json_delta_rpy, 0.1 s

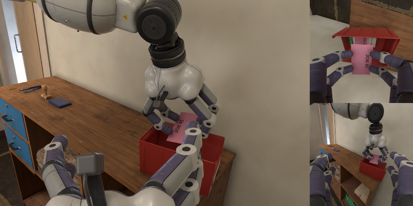R 602 -96 1226, 60 80 -7, 80 -58 16, 202, tips 29 -117 235, 29 116 235, -29 116 235, -29 -116 235. L 882 38 1126, 38 3 -92, -43 89 -15, 54, tips 29 40 219, 29 -40 219, -29 -41 219, -29 41 220. Camera 429 -383 1472, 57 72 -41, 80 -60 5

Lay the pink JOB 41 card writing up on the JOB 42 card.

{"right": {"position": {"x": 0.0, "y": 0.1, "z": 0.0}}, "left": {"position": {"x": 0.9, "y": -2.7, "z": -15.2}, "rotation": {"roll": -0.2, "pitch": 1.2, "yaw": 0.2}, "grip": 0.25}}
